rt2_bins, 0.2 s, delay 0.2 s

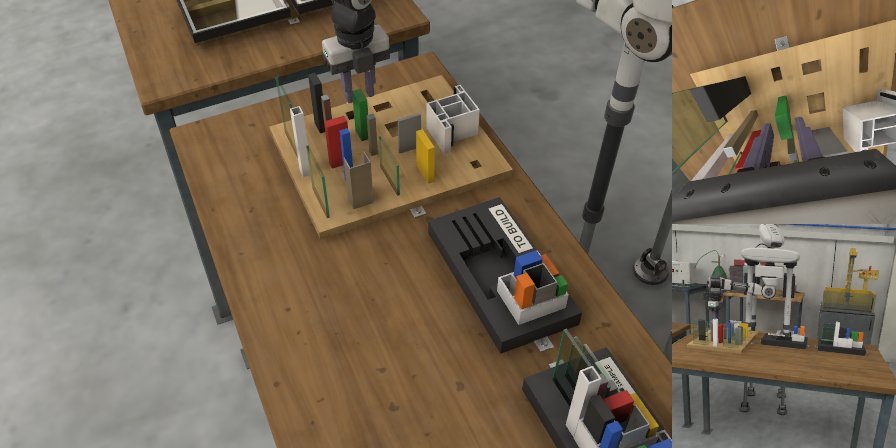R 683 -269 106, 0 0 -100, -99 12 0, 31. Base. Camera 1192 811 1071, -25 -62 -74, -89 45 -8

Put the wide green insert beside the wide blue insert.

0 128 128 128 128 128 128 183 128 128 128
